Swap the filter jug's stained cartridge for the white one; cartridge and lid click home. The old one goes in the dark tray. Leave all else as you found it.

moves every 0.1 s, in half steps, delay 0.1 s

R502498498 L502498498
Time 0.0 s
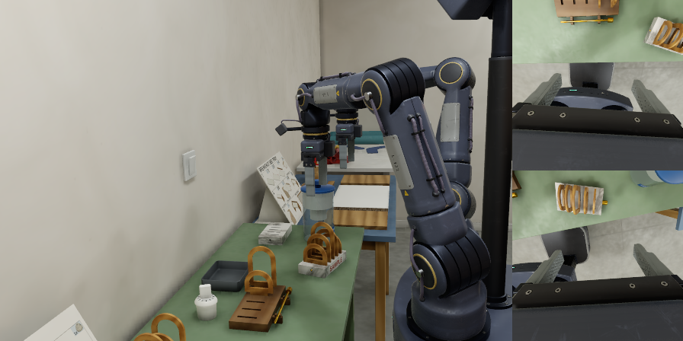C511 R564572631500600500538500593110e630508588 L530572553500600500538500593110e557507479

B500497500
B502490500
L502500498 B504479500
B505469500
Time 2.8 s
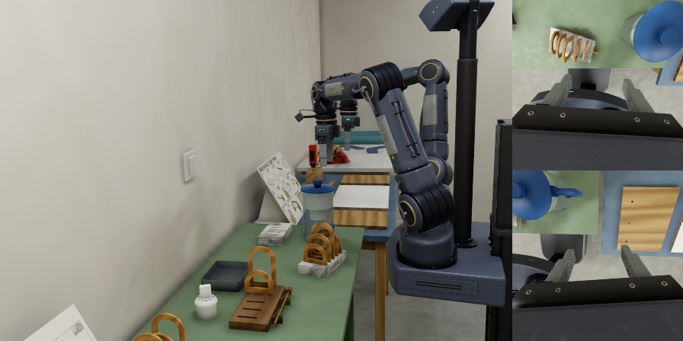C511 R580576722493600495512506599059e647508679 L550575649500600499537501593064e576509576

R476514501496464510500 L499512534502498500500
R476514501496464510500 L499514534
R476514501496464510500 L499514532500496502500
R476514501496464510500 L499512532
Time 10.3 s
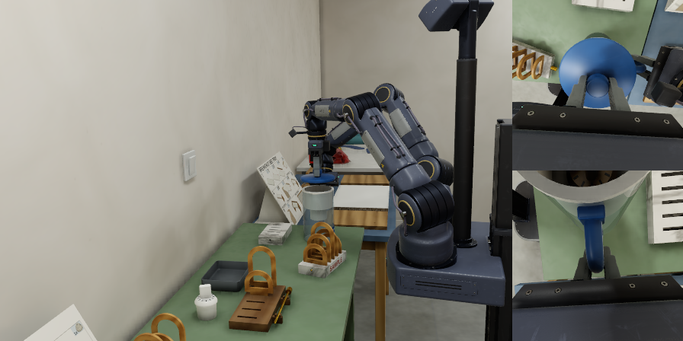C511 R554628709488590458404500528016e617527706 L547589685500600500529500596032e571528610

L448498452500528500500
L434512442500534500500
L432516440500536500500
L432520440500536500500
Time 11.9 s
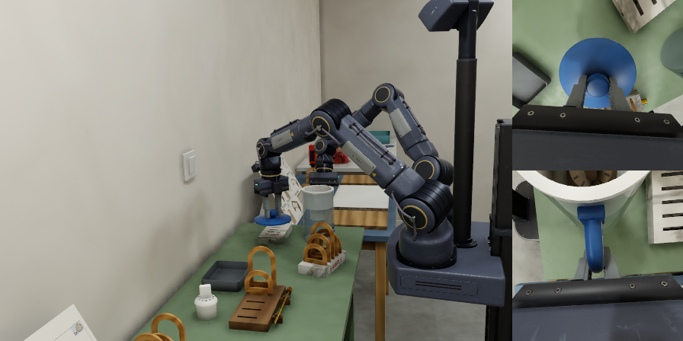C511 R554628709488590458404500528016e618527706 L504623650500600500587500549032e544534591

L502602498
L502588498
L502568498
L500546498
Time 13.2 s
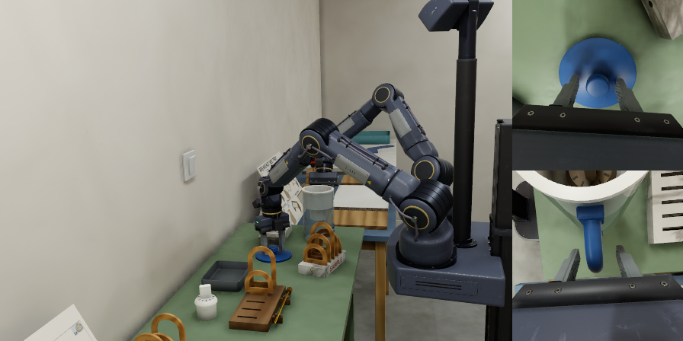C511 R554628709488590458404500528056e617527706 L504650650500600500587500549056e539545597

R502432500482500505500 L502424496
R504412504478500507500 L502394498
R504416500476500507500 L502392498
R498416490472500509500 L504386502
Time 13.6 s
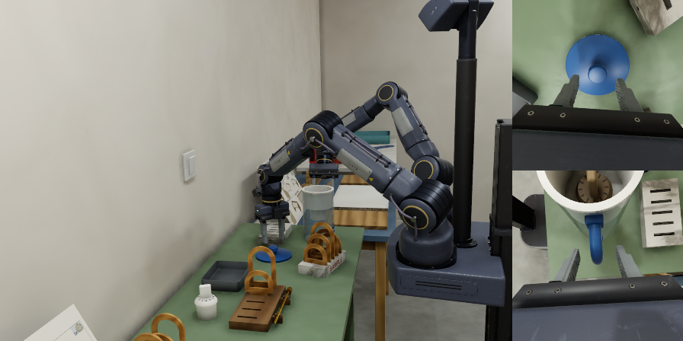C511 R555617710485585449404500528056e621526706 L504636650500600500587500549056e542538593

R495424476468500509500 L512390506500500500480
R489446458468500509500 L525396517
R484466443470500509500 L537404527500504500500
R484484441474500507500 L543428531500518500500
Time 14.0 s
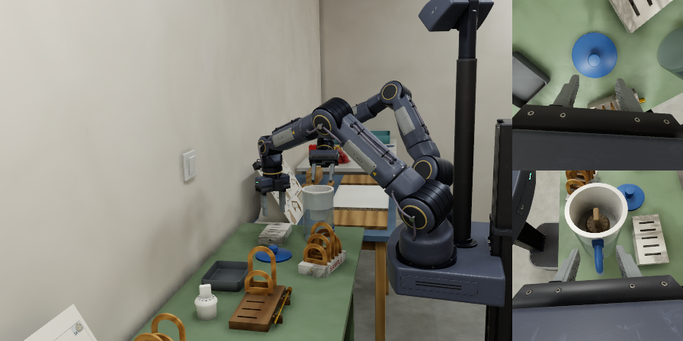C511 R553601704479568430404500528056e624526707 L507610653500600500588500548056e550528590

R486494449478500505500 L545448534500530500500
R491504466486500504500 L551462538500536500500
R497510482 L557472544500538500500
R500514492 L564482548500538500500
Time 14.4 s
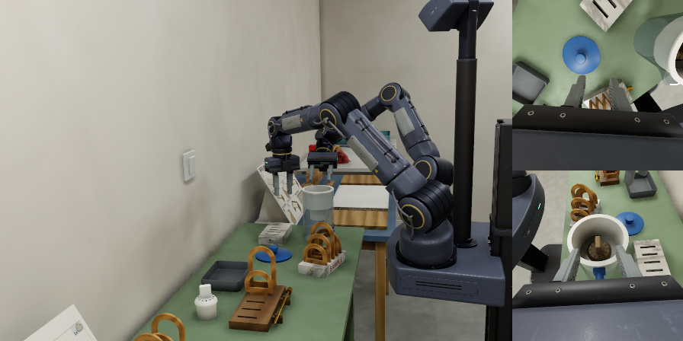C511 R550601695477558422404500528056e623528708 L517600661500600500596500528036e554527593

R502514496 L568488552500538500500
R502508498 L574490556500540500500
L574494558500538500500
L574494560500538500500
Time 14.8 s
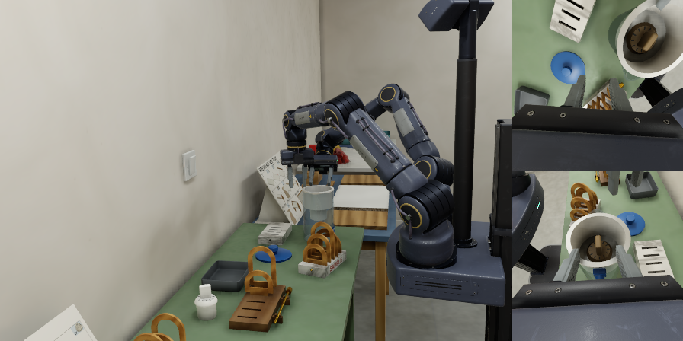C511 R550602695477557421404500528056e623528709 L532598673500600500600500500036e559528601

L570494556500536500500
L563494546502532500500
L547496534502524500500
L527498519
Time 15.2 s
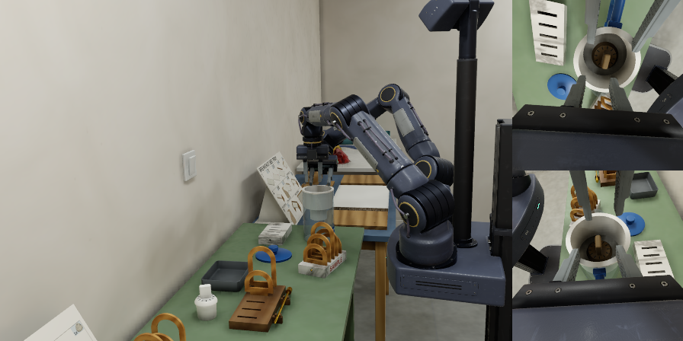C511 R550602695477557421404500528056e623528709 L546597684500600500597501476036e563531608

L510498504500504500500
hold
hold
L500524498
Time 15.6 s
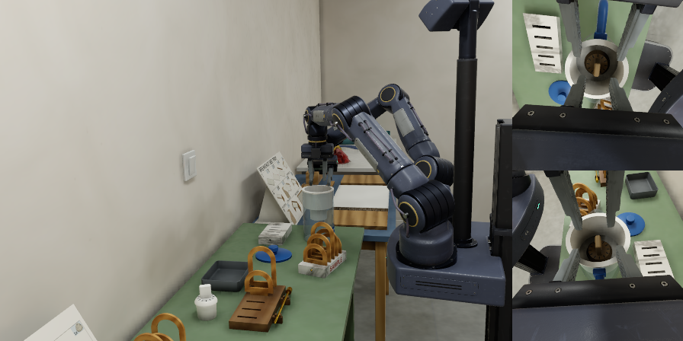C511 R550602695477557421404500528056e623528709 L548597686500600500596500472036e564531609

L500548498
L498560498
L500558498
L500556496
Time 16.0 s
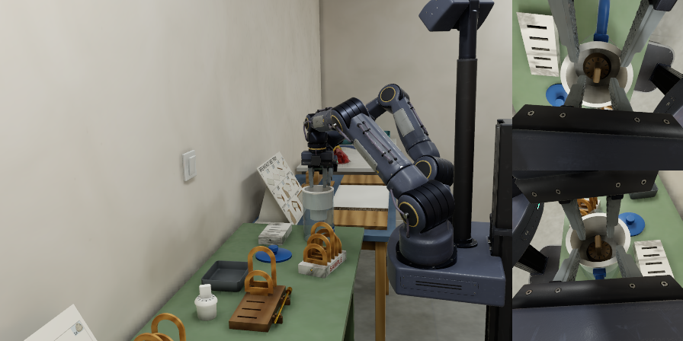C511 R550602695477557421404500528056e623528709 L548606686500600500596500472036e562534610

L500548496
L500530496
L502508498
hold
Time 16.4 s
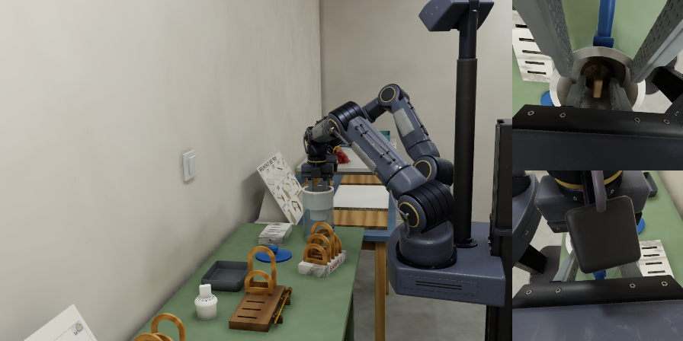C511 R550602695477557421404500528056e623528709 L547615686500600500596500472036e561535611

L502498498500500498464
hold
hold
hold
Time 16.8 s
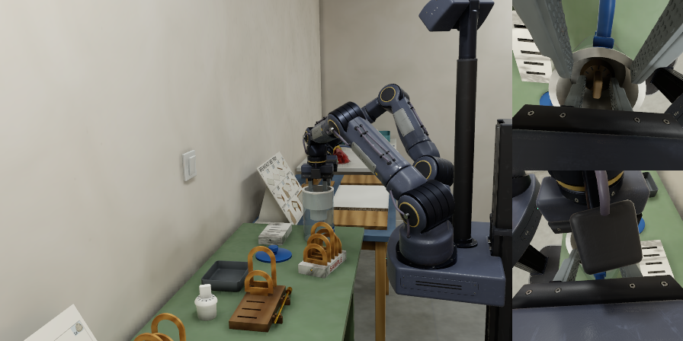C511 R550602695477557421404500528056e623528709 L548615686500600500596500472032e561536611

hold
hold
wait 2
L502490498
L502480498
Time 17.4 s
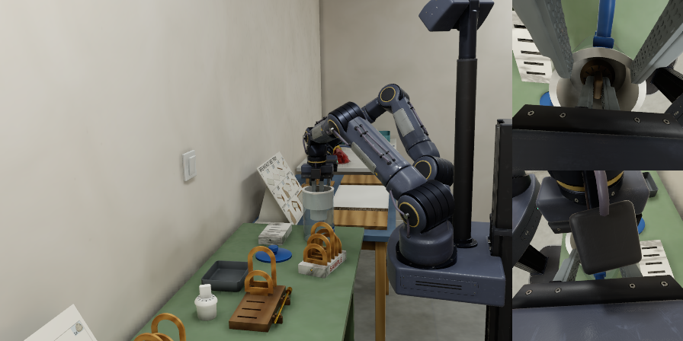C511 R550602695477557421404500528056e623528709 L548615686500600500596500472011e561536611

R502504498502500500500 L502464498
L500456496
L500432498
R502502500 L500406498
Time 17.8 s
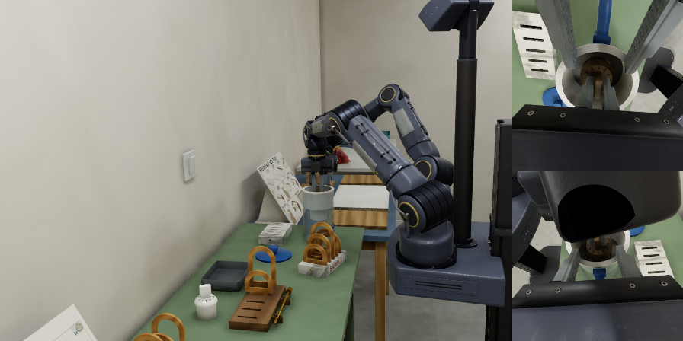C511 R550602695477557421404500528056e623528709 L548608686501600500596499472011e562534610

R504484504 L498392494
R506462514 L492394488
R511450534 L477412471500494500500
R518456555 L460446453500488500500
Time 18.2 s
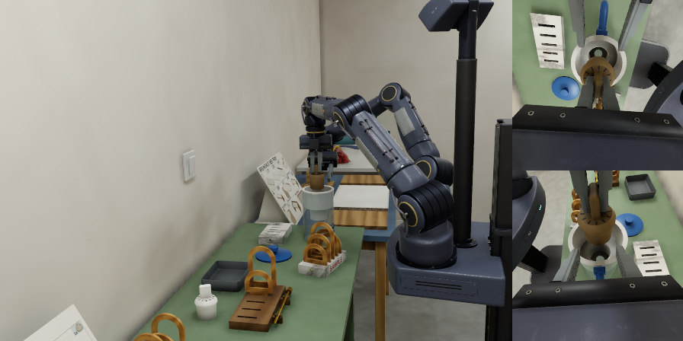C511 R551598697477558421404500528056e624527708 L546586685500600500596500472011e565530608

R525460579 L438478434500482500500
R527462589 L428504424500480500500
R527466583 L423516417500478500500
R520474563 L425518417500478500500
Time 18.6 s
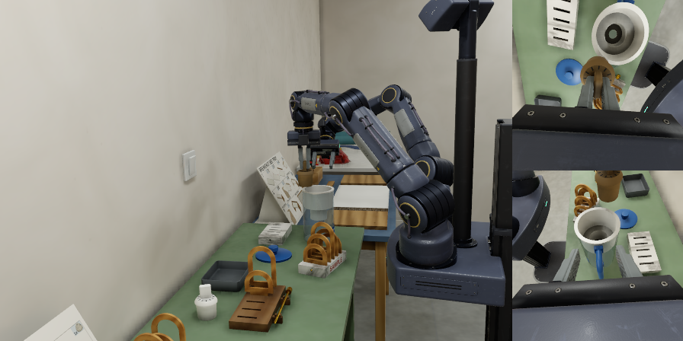C511 R556589716477558422404500528056e625530711 L531584669501600500599499487011e559524595

R513486532 L425518417500478502500
R504494508 L425518419500478502500e470496449
L425518419500480500500
L423518417500480500500
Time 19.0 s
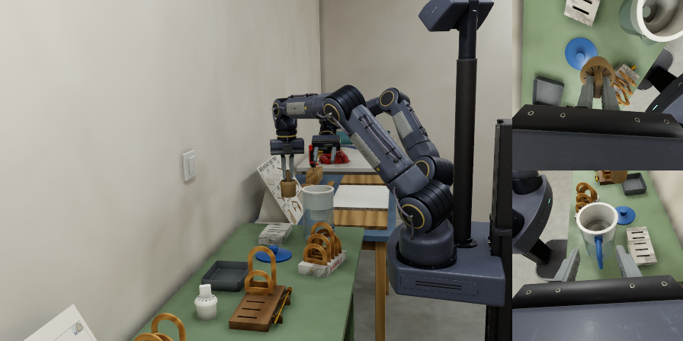C511 R558587721477558422404500528056e625532713 L517587655500600500600500501011e555523586

L425518419500480500500
L425518417500478500500
L425518417500478500500
L425518419500478500500
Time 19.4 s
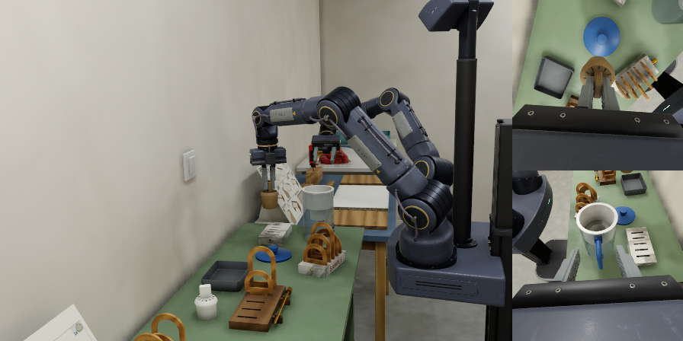C511 R558587721477558422404500528056e625532713 L498592635500600500598500519011e548524575

L425516419500480500500
L425518419500480502500
L427522422500478502500
L428530424500478500500
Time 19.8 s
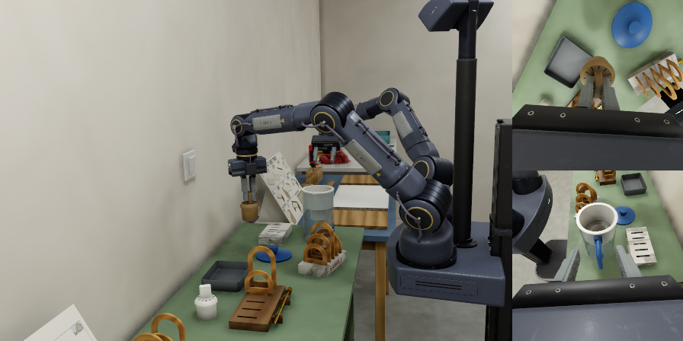C511 R558587721477558422404500528056e625532713 L482596619500600501594500534011e543527570

L432544428500478500500
L442558438500480500500
L458576453500486502500
L469592463
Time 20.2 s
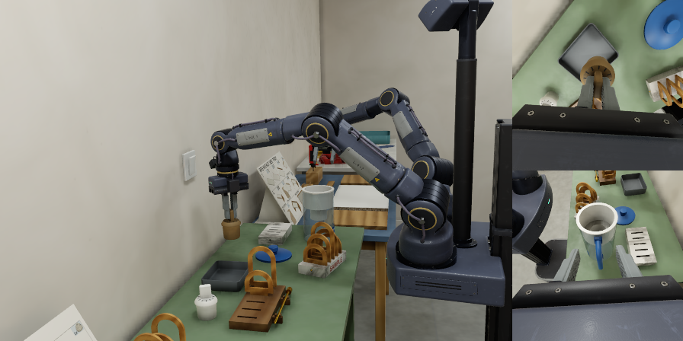C511 R558587721477558422404500528056e625532713 L469609606500600500588500547011e536534567

L483584479
L492570490
L498538496500500500500
hold
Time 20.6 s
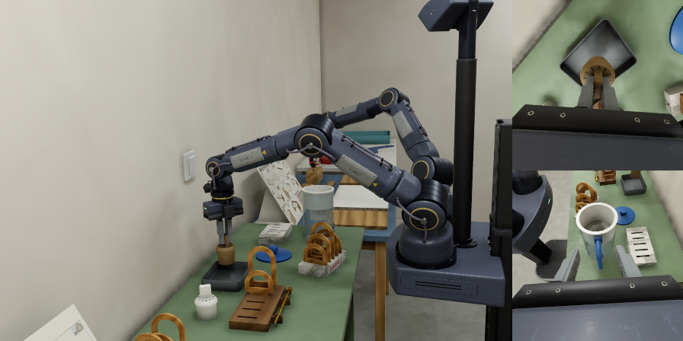C511 R558587721477558422404500528056e625532713 L466624603500600500588500547011e532540567

hold
hold
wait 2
L502526498
L502550498
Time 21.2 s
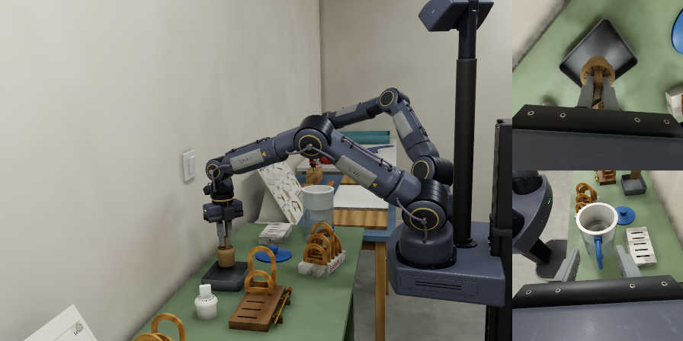C511 R558587721477558422404500528056e625532713 L466626603500600500588500547011e531540567

R502500498 L502552498
L500534498
L502528498
L502524498500500500525
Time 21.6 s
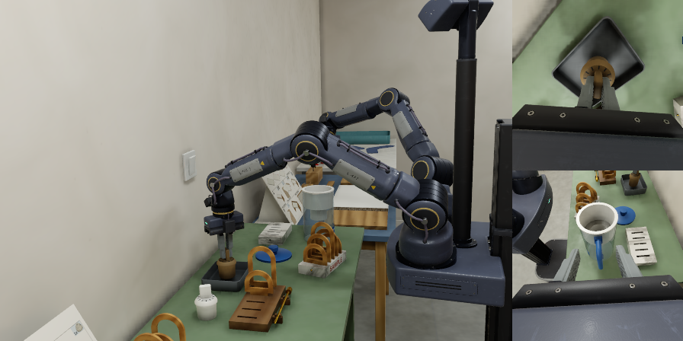C511 R558587721477558422404500528056e625532713 L467635603500600500588500547011e529544568

hold
L502504498
hold
hold
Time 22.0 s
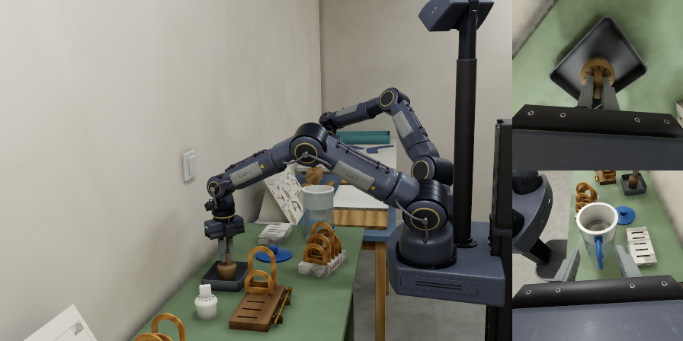C511 R558587721477558422404500528056e625532713 L467637603500600500588500547023e529545568

hold
hold
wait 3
L500462492
L499428484
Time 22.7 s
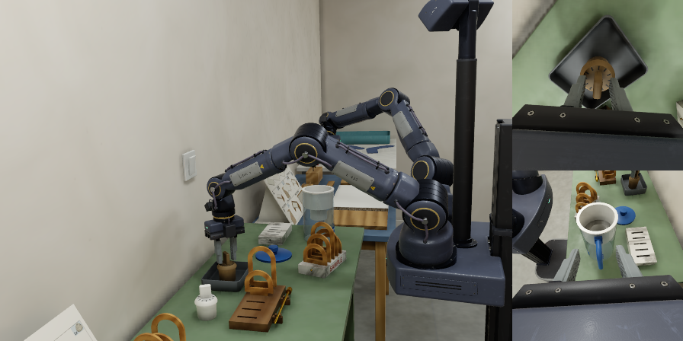C511 R558587721477558422404500528056e625532713 L467637603500600500588500547036e529544567

L495420472500494502500
L493438460500484500500
L491458456500474500500
L493476458500468500500
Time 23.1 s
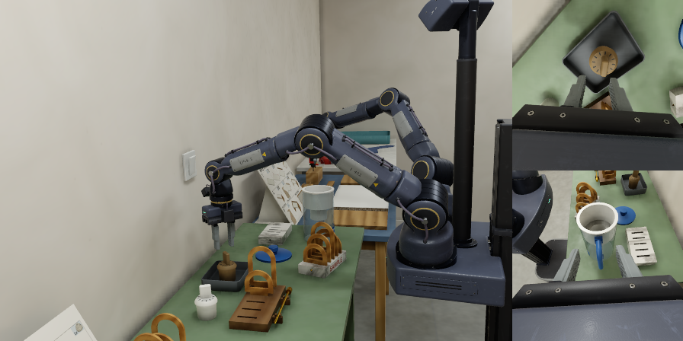C511 R558587721477558422404500528056e625532713 L465622597500600500584500554036e533538563

L493488458500464500500
L491492456500462500500
L490498448500462500500
L492502446500464500500
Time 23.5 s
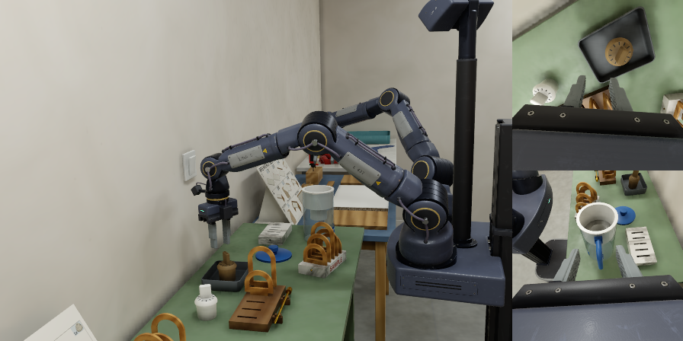C511 R558587721477558422404500528056e625532713 L463619588500600500567500574036e533537560

L492506442500462500500
L490506444500462500500
L488508442500462500500
L490508442502464500500
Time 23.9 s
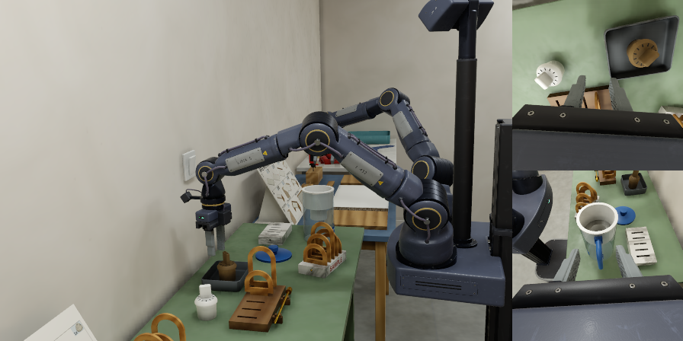C511 R558587721477558422404500528056e625532713 L461621576500600500544500590036e533537556

L490508442500464500500
L490506442500464500500
L490506444500464500500
L490506442500464500500
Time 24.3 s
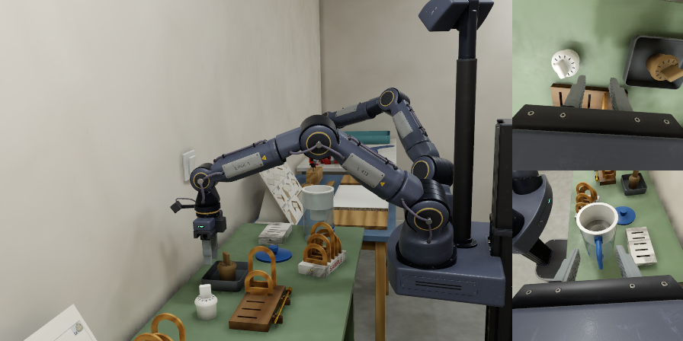C511 R558587721477558422404500528056e625532713 L458623564500600500519500598036e532539552

L490508444500464500500
L490508446500464500500
L492506454500470500500
L495502464500478500500
